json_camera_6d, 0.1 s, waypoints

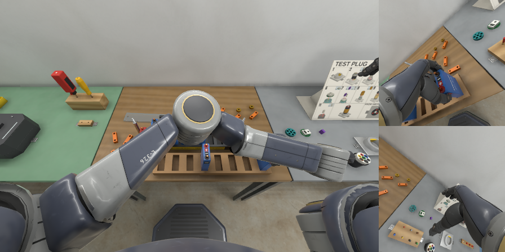R 564 -124 422, 1 58 81, -1 -81 58, 96, tips 15 -12 123, 21 106 124, 4 106 125, -13 107 122, -28 104 102. L 311 105 544, 0 58 81, 0 81 -58, 64, tips 15 -7 124, 23 -87 125, 6 -87 125, -10 -41 57, -22 -42 51. Base. Head 0 54. Camera 627, 0 -58 -81
{"right": {"position": [0.564, -0.124, 0.422], "rotation": [-1.000, 0.014, 0.003, -0.010, -0.814, 0.580], "gripper": 0.096, "thumb": [0.015, -0.012, 0.123], "index": [0.021, 0.106, 0.124], "middle": [0.004, 0.106, 0.125], "ring": [-0.013, 0.107, 0.122], "little": [-0.028, 0.104, 0.102]}, "left": {"position": [0.311, 0.105, 0.544], "rotation": [1.000, -0.001, -0.003, -0.001, 0.813, -0.582], "gripper": 0.064, "thumb": [0.015, -0.007, 0.124], "index": [0.023, -0.087, 0.125], "middle": [0.006, -0.087, 0.125], "ring": [-0.010, -0.041, 0.057], "little": [-0.022, -0.042, 0.051]}, "base": [0.000, 0.000, 0.000], "head": [-0.001, 0.949]}

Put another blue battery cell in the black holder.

{"right": {"position": [0.564, -0.124, 0.422], "rotation": [-1.000, 0.017, 0.003, -0.012, -0.816, 0.579], "gripper": 0.096, "thumb": [0.015, -0.012, 0.123], "index": [0.021, 0.106, 0.124], "middle": [0.004, 0.106, 0.125], "ring": [-0.013, 0.107, 0.122], "little": [-0.028, 0.104, 0.102]}, "left": {"position": [0.310, 0.106, 0.544], "rotation": [1.000, -0.009, -0.005, 0.005, 0.814, -0.581], "gripper": 0.050, "thumb": [0.016, -0.035, 0.121], "index": [0.022, -0.071, 0.124], "middle": [0.006, -0.072, 0.122], "ring": [-0.011, -0.042, 0.057], "little": [-0.021, -0.042, 0.051]}, "base": [0.000, 0.000, 0.000], "head": [0.006, 0.948]}
